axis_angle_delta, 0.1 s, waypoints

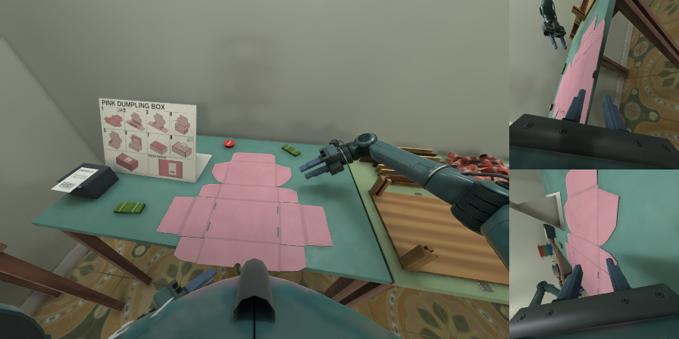R 568 -189 85, -2 83 -56, 17 -55 -82, 44. L 243 111 14, 70 -64 -33, -40 3 -91, 32. Base. Head 0 42. Camera 113 0 510, 74 0 -67, 0 -100 0

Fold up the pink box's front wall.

right position: 1.2 -0.2 0.5; rotation: 0.64 0.54 -0.55 13.6
left position: 0.1 0.0 0.0; rotation: 0.16 0.49 0.85 0.4
base: 0.0 0.0 0.0
head: -0.2 0.0
